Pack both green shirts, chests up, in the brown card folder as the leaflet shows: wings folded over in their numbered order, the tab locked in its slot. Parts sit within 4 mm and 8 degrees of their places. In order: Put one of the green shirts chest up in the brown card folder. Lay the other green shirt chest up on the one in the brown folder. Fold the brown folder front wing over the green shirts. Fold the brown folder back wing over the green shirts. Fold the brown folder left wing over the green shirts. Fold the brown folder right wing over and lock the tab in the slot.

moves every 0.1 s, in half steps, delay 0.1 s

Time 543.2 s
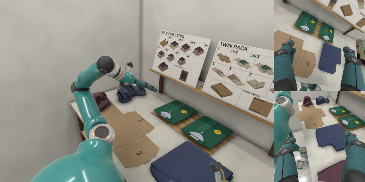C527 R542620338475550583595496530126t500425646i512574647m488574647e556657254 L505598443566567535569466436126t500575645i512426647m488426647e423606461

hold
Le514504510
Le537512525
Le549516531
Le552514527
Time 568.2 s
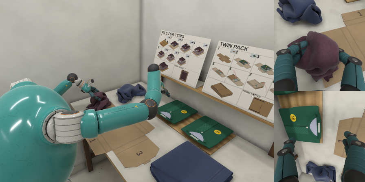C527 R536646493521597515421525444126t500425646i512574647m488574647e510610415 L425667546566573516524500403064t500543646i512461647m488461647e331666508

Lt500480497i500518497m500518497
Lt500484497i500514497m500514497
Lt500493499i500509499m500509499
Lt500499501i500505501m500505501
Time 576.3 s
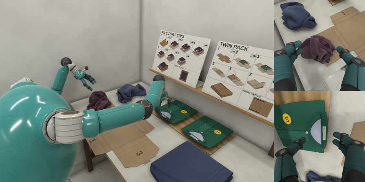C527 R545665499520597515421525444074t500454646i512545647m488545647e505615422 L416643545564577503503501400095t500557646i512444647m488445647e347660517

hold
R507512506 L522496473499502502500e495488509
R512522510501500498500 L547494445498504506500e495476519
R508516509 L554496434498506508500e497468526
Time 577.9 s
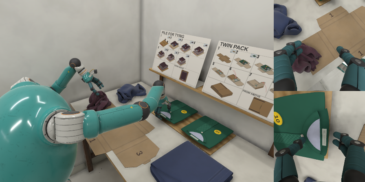C527 R546676501521597515421525445074t500454646i512545647m488545647e502619425 L433641524557582499497500400095t500557646i512444647m488445647e349648527

R499516498
R495508496
R490508493
R484506489
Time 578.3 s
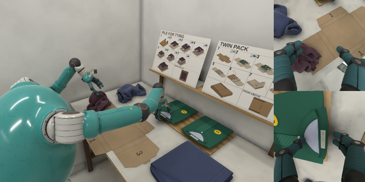C527 R545679501521596515421526445076t500452646i512545647m488545647e502621425 L433641524557582499497500400095t500557646i512444647m488445647e349648527

R481504486
R478504483t500505500
R476504483
R478504483t500506500
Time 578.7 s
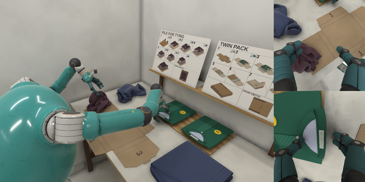C527 R542680499522596515421527445078t500450646i512545647m488545647e505623420 L433641524557582498497500400095t500557646i512444647m488445647e349648527

R482502484t500507500
R490494491
R497484495t500507500
hold
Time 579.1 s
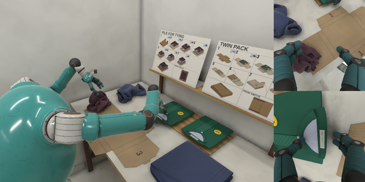C527 R538679496522596515421526445075t500453645i512545647m488545647e507625415 L433641524557582499497500400095t500557646i512444647m488445647e349648527

R500494500t500500499
Rt500497500
hold
Rt500505501i500496500m500496500
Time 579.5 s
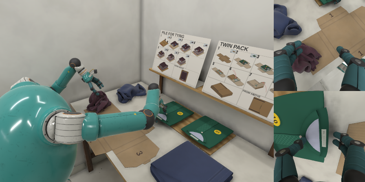C527 R538677496521597514421526444072t500456645i512545647m488545647e507624415 L433641524557582499497500400095t500557646i512444647m488445647e349648527

R497502497506498493500t500512500i500488500m500488500
R493504496513496485500t500512500
R491506493514496481500t500511500i500488500m500488500
R491504493514498479500t500505500i500495500m500495500
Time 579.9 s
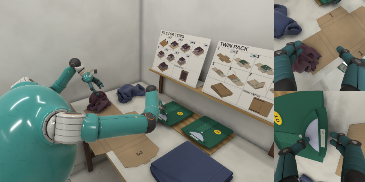C527 R537678495528594520424535445053t500466646i512535647m488535647e509626411 L433641524557582499497500400095t500557646i512444647m488445647e349648527

R490504491517500478500t500504500i500495500m500495500
R488502492522500475500t500507499i500495499m500495499
R491500495523498471500t500501500i500497500m500497500
R496500499521498471500
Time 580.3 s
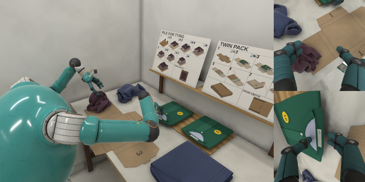C527 R536678494545583533433556451040t500472645i512529646m488529646e511630402 L433641524557582499497500400095t500557646i512444647m488445647e349648527

R503502505517500478500
R510504507513500485500
R514504510507500491500
R516502511t500504500i500496500m500496500
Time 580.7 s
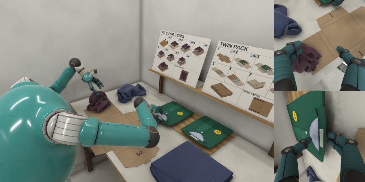C527 R537678495557571541443570458041t500471646i512528647m488528647e511634397 L433641524557582499497500400095t500557646i512444647m488445647e349648527

R514500510t500505500i500495500m500495500
R509500507t500503499i500497499m500497499
R501500502502498499500t500512496i500490497m500490497
R496498499503500497500t500517494i500487496m500487496
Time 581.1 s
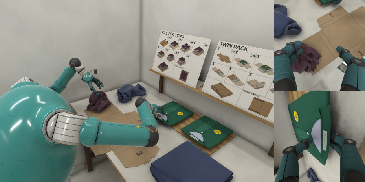C527 R540678497557570542443571458033t500475645i512525646m488525646e511634399 L433641524557582499497500400095t500557646i512444647m488445647e349648527

R493498496504500495500t500523491i500482494m500482494
R493496496506500493500
R493498494506500493500t500516492i500485495m500486495
R493496496506500493500i500487495
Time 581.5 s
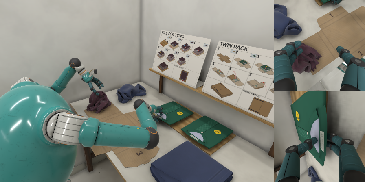C527 R539678496560566544446575461011t500487642i512515643m488515643e511635397 L433641524557582499497500400095t500557646i512444647m488445647e349648527

R495496496504500493500t500520491i500484495m500484495
R495496496504500493500
R495496495t500520490
R497492497t500521489i500484494m500485494
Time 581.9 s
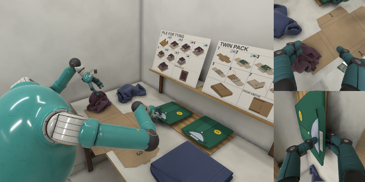C527 R537677495564562547450579464008t500487642i512513644m488513644e511637395 L433641524557582499497500400095t500557646i512444647m488445647e349648527

R501484498t500522489m500484494
R498472499
R493442494499498502500
R485412487497494503500t500523487i500484494
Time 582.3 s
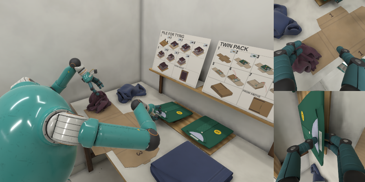C527 R537673495564561547451579464007t500488643i512512644m488512644e511636395 L433641524557582499497500400095t500557646i512444647m488445647e349648527

R478402481496488505500
R473404480496480505500
R468412474497474503500
R465420469498468501500t500524486i500486495m500487495e521444450
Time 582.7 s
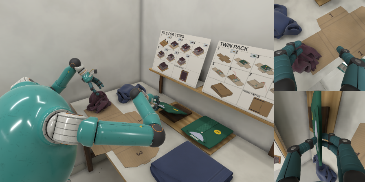C527 R531651491556564552453576456005t500488643i512510643m488509643e516625390 L433641524557582499497500400095t500557646i512444647m488445647e349648527

R463434469498464501500
R463450471499464502500
R465462471499464502500
R466470472499464502500
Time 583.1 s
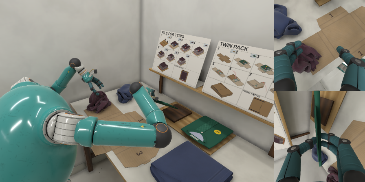C527 R522638484539566564466575444004t500488643i512509643m488509643e519615378 L433641524557582499497500400095t500557646i512444647m488445647e349648527

R466476472501464502500
R466482472502464501500t500526485i500488496m500489497
R466488472502464501500
R466490474504464501500
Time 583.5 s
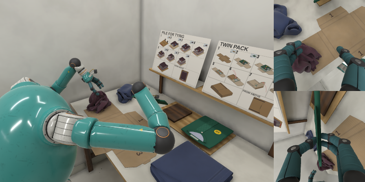C527 R514633478520566573482575437004t500488644i512509643m488509643e519609366 L433641524557582499497500400095t500557646i512444647m488445647e349648527

R464496473504464501500i500487495m500487495
R465500471504464501500
R465504471504464501500
R464508473504464501500
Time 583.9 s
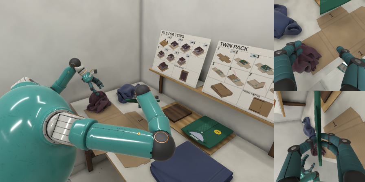C527 R506632472499564577499577436004t500488644i512510643m488509643e518605355 L433641524557582499497500400095t500557646i512444647m488445647e349648527

R464514473506464502500
R465518471506464502500t500526484m500487496
R461522470508464500500
R459530469510464501500
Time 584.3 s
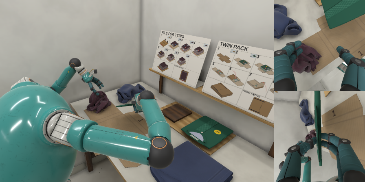C527 R497635466477561576515579441004t500488644i512510643m488509643e515605348 L433641524557582499497500400095t500557646i512444647m488445647e349648527

R456544466510466503500
R452554465511468505500
R450568465515474506500
R455574468515480506500
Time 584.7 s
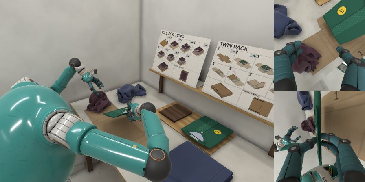C527 R486645458458554573526584453004t500488644i512510643m488509644e513612342 L433641524557582498497500400095t500557646i512444647m488445647e349648527

R472548482509490505500t500527483i500487496
R491516495504496501500
hold
hold
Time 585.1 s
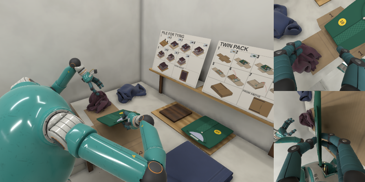C527 R481654455451548573527587460004t500488644i512510644m488509644e509621338 L433641524557582499497500400095t500557646i512444647m488445647e349648527

R491516508
R485532515
R491532510502500499500e501516513
R498526499e497508503
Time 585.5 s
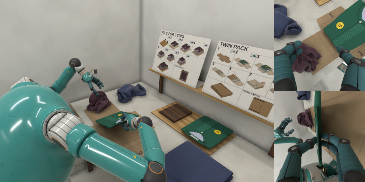C527 R479658457451549573527587460004t500489644i512510644m488509644e510624340 L433641524557582499497500400095t500557646i512444647m488445647e349648527

R501516496e497508497
hold
hold
hold
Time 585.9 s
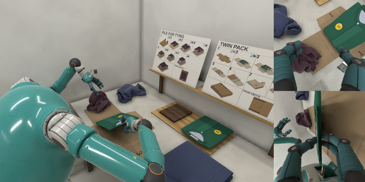C527 R480661457452548573528587460004t500489644i512510644m488509644e509625340 L433641524557582499497500400095t500557646i512444647m488445647e349648527

R503504497
R506510493
R506510493
R503508497t500521488i500490497m500491497
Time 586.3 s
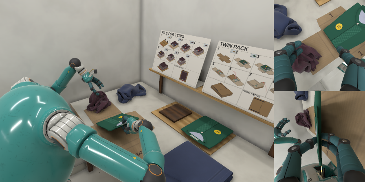C527 R480662456452549573528587460004t500489644i512510644m488509644e509625340 L433641524557582499497500400095t500557646i512444647m488445647e349648527

R501508496499500498500t500508496i500497499m500497499
R501508496493500496500t500499500i500501500m500501500
R501508498490500493500t500498500i500502500m500502500
R501512498486500490500t500500499i500499500m500499500
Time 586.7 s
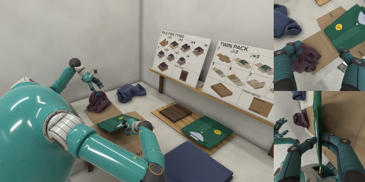C527 R481665455453552571530585457008t500486644i512512645m488511645e509625340 L433641524557582499497500400095t500557646i512444647m488445647e349648527

R501514498484500489500t500500499i500501500m500501500
R500518500482500489500t500497500i500503500m500503500
R500522500481500486500t500485501i500515501m500516501
R500524500479500486500t500491501i500509501m500510501
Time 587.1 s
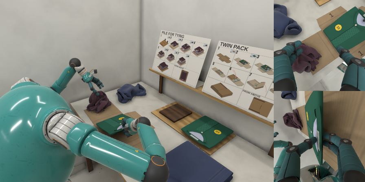C527 R481669455458564564537577447013t500484644i512515645m488514645e512621343 L433641524557582499497500400095t500557646i512444647m488445647e349648527

R499522502479500488500t500487501i500518501m500514501
R499522504480500488500t500485500i500523499m500516500
R499522504483500487500t500485501i500523499m500516501
R496518505486500490500i500510500m500514500
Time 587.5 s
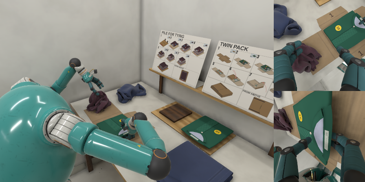C527 R481674455465577553543564437050t500467645i512536646m488532646e514621350 L433641524557582499497500400095t500557646i512444647m488445647e349648527

R496514505488500492500t500495500i500500501m500509500
R499510504491500493500m500506500
R503502497495500496500m500503500
R505498489i500497500m500498500
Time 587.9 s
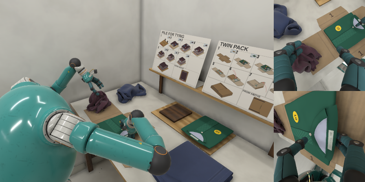C527 R481677456469582547547557432066t500460645i512542647m488543646e516623356 L433641524557582499497500400095t500557646i512444647m488445647e349648527

R512498480m500496500
R517498476i500498500
R518498474i500498500m500497500
R518492472500502500500t500495500i500503500m500503500
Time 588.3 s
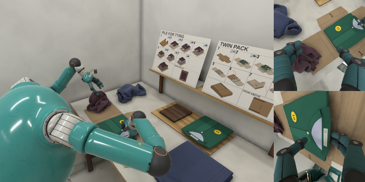C527 R483677452469583547547556432064t500459645i512540647m488541647e515620352 L433641524557582499497500400095t500557646i512444647m488445647e349648527

R525460472498510499500t500494500i500506500m500505500e495444467
R532430474496520501500
R538430482493530502500
R542448491491534504500
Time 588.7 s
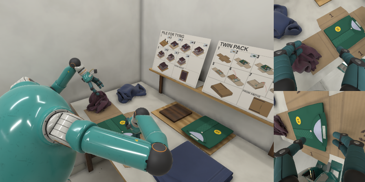C527 R489668446473584548541555427072t500454645i512544647m488544647e514609345 L433641524557582499497500400095t500557646i512444647m488445647e349648527

R549460497491534502500
R554470499491536502500
R558476502491536502500
R560480501491536502500
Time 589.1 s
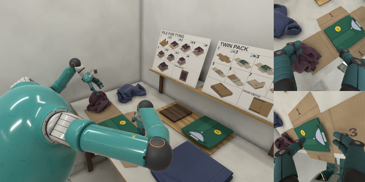C527 R501658445486587548516550415074t500454645i512545647m488545647e513601343 L433641524557582499497500400095t500557646i512444647m488445647e349648527

R564486502491536502500
R566490500491536502500
R570492501491534502500
R575494501492534500500
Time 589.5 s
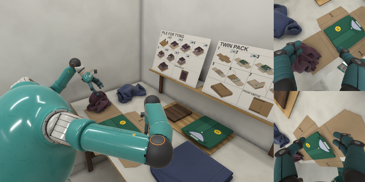C527 R516655445497590544491544411074t500454645i512545647m488545647e514600344 L433641524557582499497500400095t500557646i512444647m488445647e349648527

R577498501492536500500
R577502501489536501500
R580504502489536501500
R585504501492536500500
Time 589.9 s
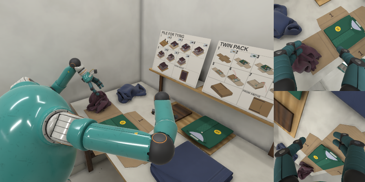C527 R531654445506592538469538413074t500454645i512545647m488545647e515602349 L433641524557582499497500400095t500557646i512444647m488445647e349648527

R589508501492536500500
R591512503492536500500
R595516504492536500500
R597520503490536499500
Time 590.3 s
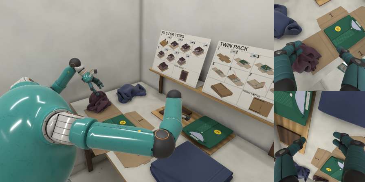C527 R553657445515595528443532424074t500454645i512545647m488545647e518606358 L433641524557582499497500400095t500557646i512444647m488445647e349648527

R598524505490534499500
R598530507492530500500
R592542512494526498500
R582548513494522498500
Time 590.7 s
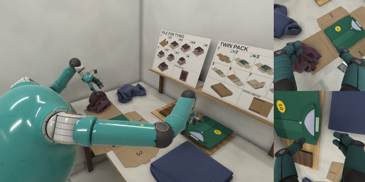C527 R575663446519597518425526439074t500454645i512545647m488545647e520610373 L433641524557582499497500400095t500557646i512444647m488445647e349648527

R549532510
R517510505
hold
hold
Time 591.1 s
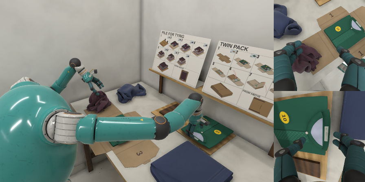C527 R584669447520597515421525444074t500454645i512545647m488545647e519613387 L433641524557582499497500400095t500557646i512444647m488445647e349648527

R502520499495502505500t500504500i500497500m500497500
R504536499488502511500
R504536501490500514500t500514499i500490499m500489499
R500526500493500509500t500504500i500497500m500497500
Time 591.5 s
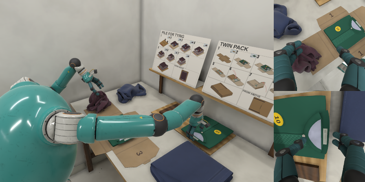C527 R584674447515598510420518443069t500457645i512543647m488543647e518614393 L433641524557582499497500400095t500557646i512444647m488445647e349648527

R498520499t500514498i500489499m500489499
R500516500t500495500i500502500m500502500
R496512505
R491510510498500501500t500491501
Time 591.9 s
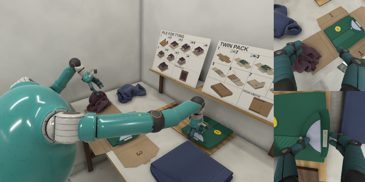C527 R584677447513599508419515443055t500464644i512536646m488536646e516614399 L433641524557582499497500400095t500557646i512444647m488445647e349648527

R487508517t500493501
R482508520499500502500t500495501
R477506521t500497501
R476506518
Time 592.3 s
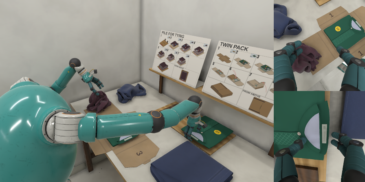C527 R581677451513599508419515443068t500455645i512540646m488540646e516615399 L433641524557582499497500400095t500557646i512444647m488445647e349648527

R473506515t500501501
R470506510t500503501
R470506504t500505500
R473506499t500507500
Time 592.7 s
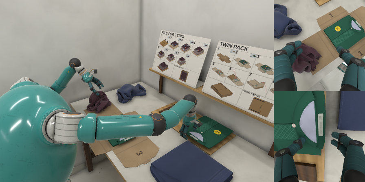C527 R576677454513599508419515443071t500452646i512540646m488540646e517616396 L433641524557582499497500400095t500557646i512444647m488445647e349648527

R482500497502500499500t500508500
R490492497505500495500t500508500
R497492497t500506500
R498494499t500501499
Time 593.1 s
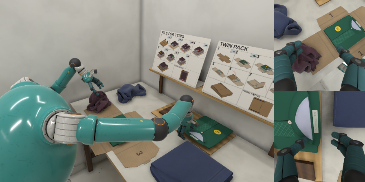C527 R573676453516598510419519444063t500460646i512540646m488540646e518616389 L433641524557582499497500400095t500557646i512444647m488445647e349648527

R500498500500498500500t500499499
Rt500498500
R500500500500502500500t500495500i500503500m500504500
R499502496501508496500t500494500i500505500m500506500
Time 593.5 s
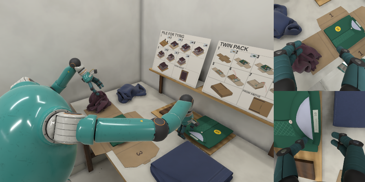C527 R573676453516598511420519443063t500460645i512540646m488540646e518616388 L433641524557582499497500400095t500557646i512444647m488445647e349648527

R498502493504514493500
R498502491506518493500
R502500492506520493500
R507498496504520495500
